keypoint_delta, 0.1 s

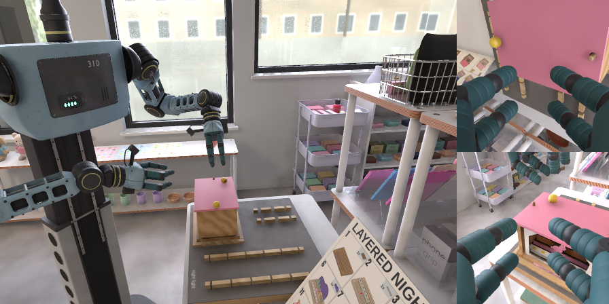R -203 413 792, 75 31 58, 61 -1 -79, 27, tips 18 -21 131, 19 21 131, -19 22 131, -19 -22 131. L -46 406 876, 11 78 -62, 2 62 78, 28, tips 19 23 131, 19 -22 131, -19 -22 131, -19 22 131. Base. Camera 637, -1 39 92, 100 2 0

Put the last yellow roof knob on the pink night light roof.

R500500500503500496497500504t500500500i500500500m500500500r500499500 L495508502538486490507490493t500500500i500500500m500500500r500500500 B500500500
